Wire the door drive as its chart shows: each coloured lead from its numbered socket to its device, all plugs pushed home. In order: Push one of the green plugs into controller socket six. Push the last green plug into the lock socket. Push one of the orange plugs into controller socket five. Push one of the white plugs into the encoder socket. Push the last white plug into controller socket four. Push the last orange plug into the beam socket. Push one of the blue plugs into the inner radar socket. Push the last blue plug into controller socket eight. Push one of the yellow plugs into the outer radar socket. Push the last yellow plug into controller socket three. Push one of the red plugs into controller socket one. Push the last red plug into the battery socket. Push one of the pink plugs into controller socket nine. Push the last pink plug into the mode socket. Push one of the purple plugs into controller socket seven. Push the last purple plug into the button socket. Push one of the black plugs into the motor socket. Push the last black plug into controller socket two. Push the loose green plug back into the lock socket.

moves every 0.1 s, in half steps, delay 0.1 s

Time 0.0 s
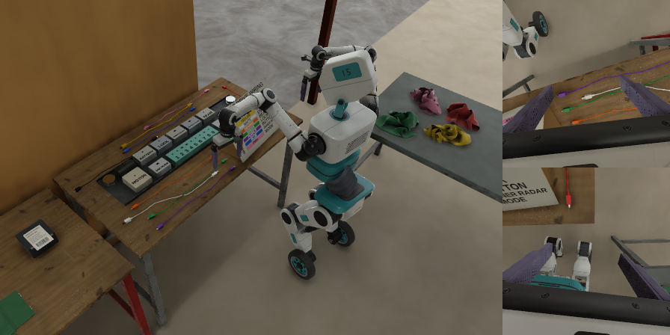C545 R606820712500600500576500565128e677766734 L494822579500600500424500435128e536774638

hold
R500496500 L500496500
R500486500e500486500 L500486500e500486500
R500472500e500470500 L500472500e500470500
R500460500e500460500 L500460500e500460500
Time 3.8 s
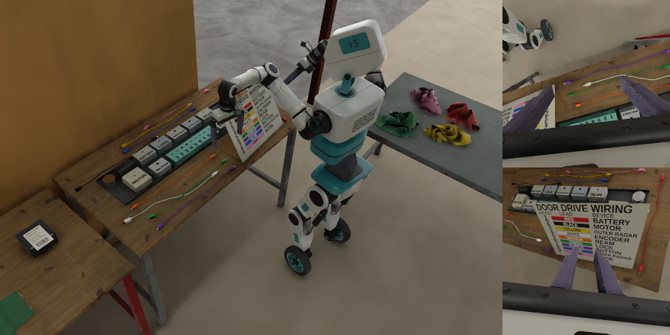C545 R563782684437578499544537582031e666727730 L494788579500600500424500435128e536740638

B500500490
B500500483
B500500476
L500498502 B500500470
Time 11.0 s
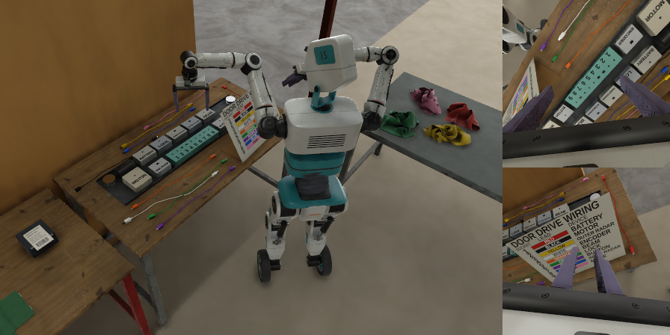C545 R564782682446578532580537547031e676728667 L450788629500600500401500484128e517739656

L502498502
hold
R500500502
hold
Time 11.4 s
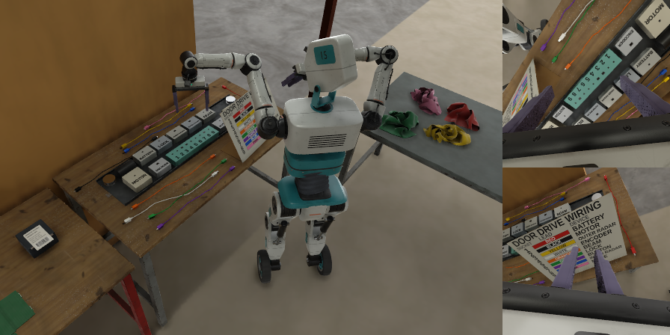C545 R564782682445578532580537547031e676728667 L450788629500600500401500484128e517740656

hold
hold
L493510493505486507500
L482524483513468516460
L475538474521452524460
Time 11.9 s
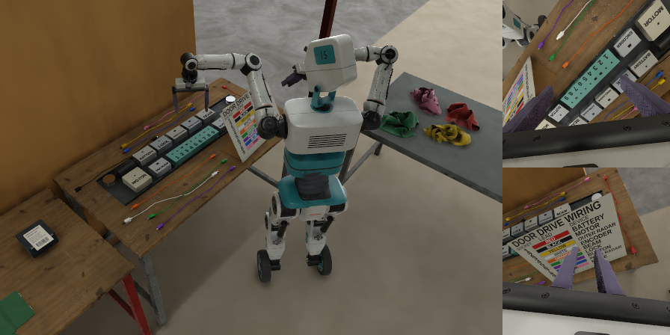C545 R564782682445578532580537547031e676728667 L448790627494600505404495473128e517740657

L473550465524442528460
L482558459527434521500
L496564456531430512460
L512568459535430499460
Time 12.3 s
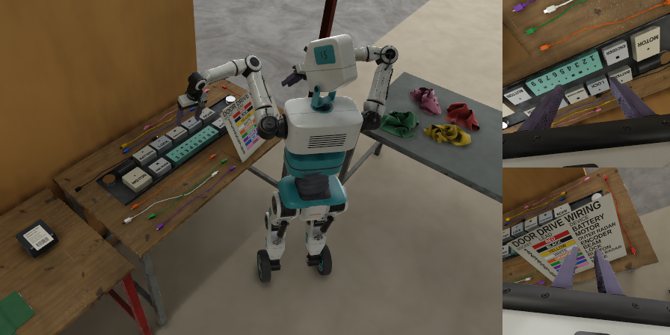C545 R564782682445578532580537547031e676728667 L445803618473595517430493429088e516745660

L527568462536434487460
L543572469535436473460e454490474
L553574480536438463460
L559576489534442453464
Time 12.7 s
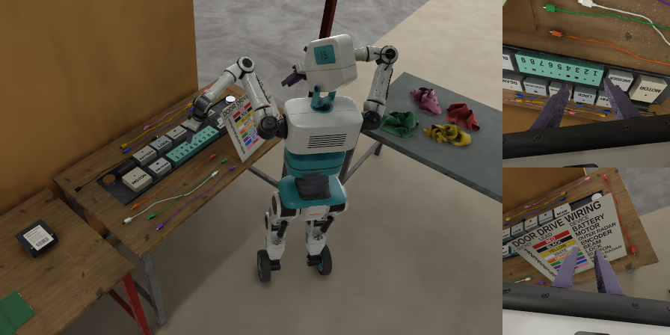C545 R564782682445578532580537547031e676728667 L453818612478593530474525407048e506744655

L560578496532448447500
L560580503528452444500
L558580507523454441500
L555578512518456435500
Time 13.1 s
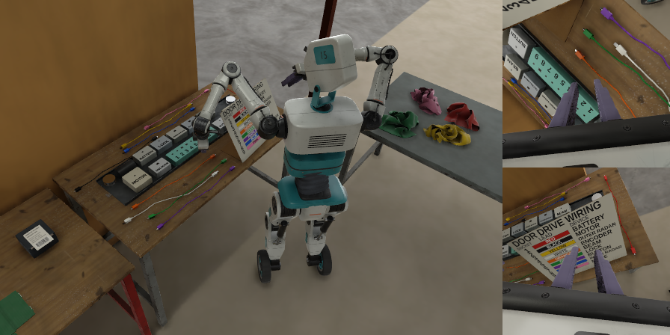C545 R564782682445577532580537547031e676728667 L466836612502588547526545414031e490747645

L550576517512460435500
L547570520503464432500
L543562522497468433500
L537546521490474439500
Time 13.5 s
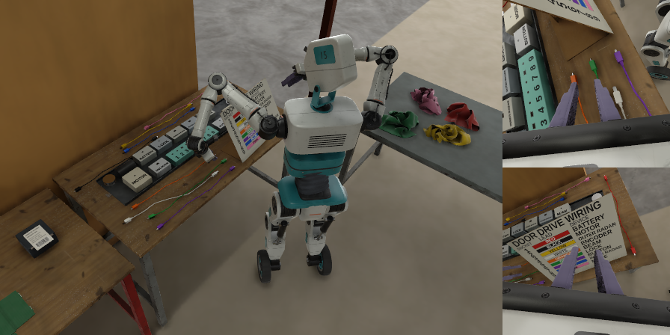C545 R564782682445578532580537547031e676728667 L477852617531577556567524430031e478757637

L530534521486480448500
L527530521490488469500
L523530522496494489500
L513520514
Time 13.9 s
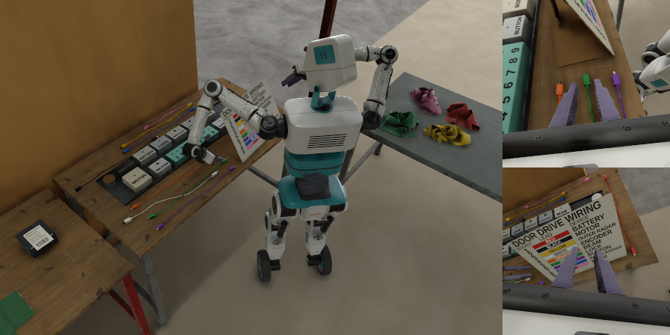C545 R564782682445578532580537547031e676728667 L483859621545571554577500436031e476763637

hold
hold
hold
L511516512
L521532522
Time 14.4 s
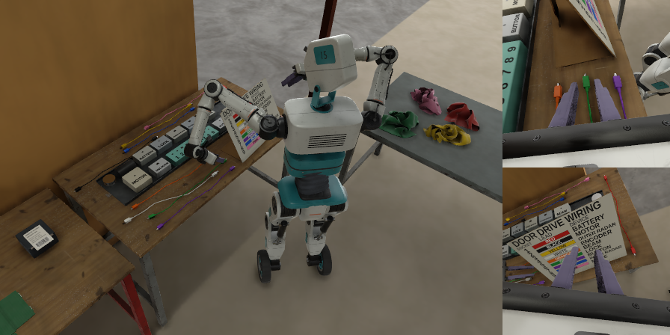C545 R564782682445578532580537547031e676728667 L483860622545571554577500436031e477764637

L519534523
L513532516
L508528509
L505522505
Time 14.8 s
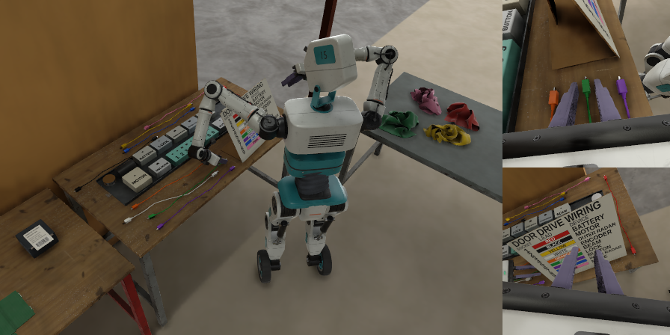C545 R564782682445578532580537547031e676728667 L487868627545571555577500436031e476766638

L502512502
hold
hold
hold
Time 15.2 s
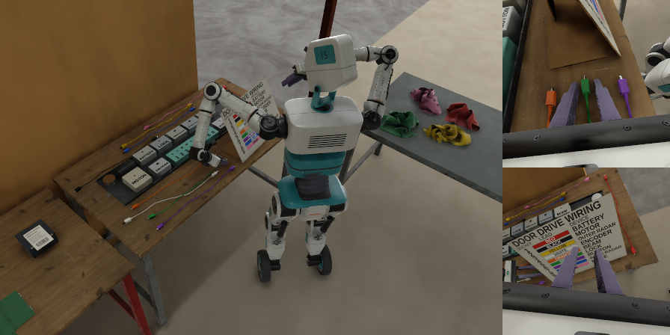C545 R564782682445577532580537547031e676728667 L488869627545570555577500436031e476767638

L502506502
L502504502498500500469
L502502502
L502502502500500500500
hold
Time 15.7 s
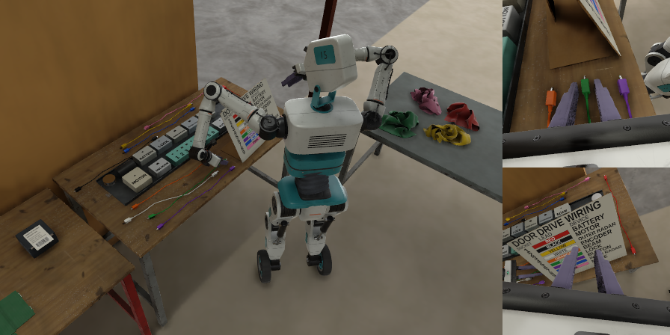C545 R564782682445578532580537547031e676728667 L488869627545571554577500436015e476766638

hold
hold
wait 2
L500478500
L502452500500506502500
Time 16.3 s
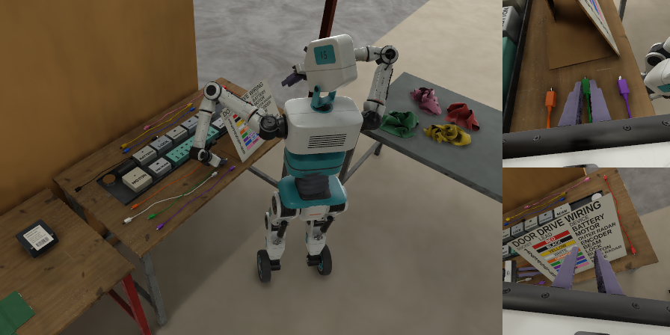C545 R564782682445578532580537547031e676728667 L488867627545571554577500436014e477765638

L512438498507528513500
L525438493513550524500
L530436486514560530500
L529434482514566532500
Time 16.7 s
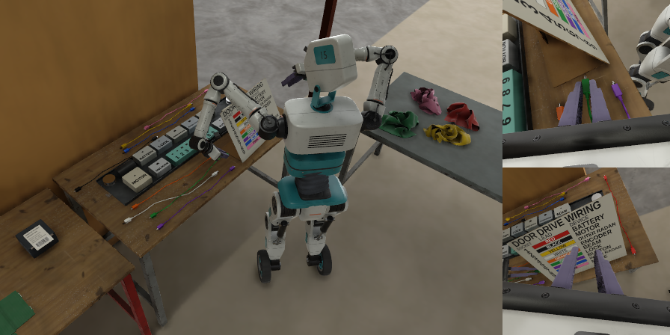C545 R564782682445578532580537547031e676728667 L492853625548575545552516416014e487755646

L528434478514568532500e568438526
L526436475514568530500
L519438474516568530500
L515440475518568531500
